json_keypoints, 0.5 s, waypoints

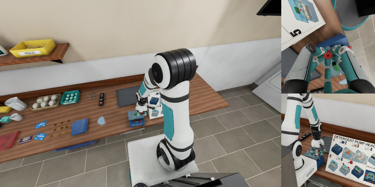R 427 72 118, 0 0 -100, -13 99 0, 18, tips 0 -19 144, 18 -5 147, 10 13 146, -10 12 145, -16 -5 146. Base. Camera 18 171 881, 63 -14 -76, -21 -98 0
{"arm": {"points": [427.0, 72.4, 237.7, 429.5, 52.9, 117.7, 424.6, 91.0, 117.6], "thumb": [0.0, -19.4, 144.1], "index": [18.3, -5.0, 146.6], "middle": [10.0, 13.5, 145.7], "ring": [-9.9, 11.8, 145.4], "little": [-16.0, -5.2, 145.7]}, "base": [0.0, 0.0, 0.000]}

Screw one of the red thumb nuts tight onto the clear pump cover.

{"arm": {"points": [426.3, 72.7, 238.7, 417.3, 64.4, 118.8, 436.1, 79.1, 118.7], "thumb": [0.0, -12.0, 140.3], "index": [-2.3, 0.9, 135.0], "middle": [-1.6, -0.5, 134.8], "ring": [2.0, -1.2, 135.5], "little": [2.9, -0.2, 134.7]}, "base": [0.2, 0.0, 0.000]}
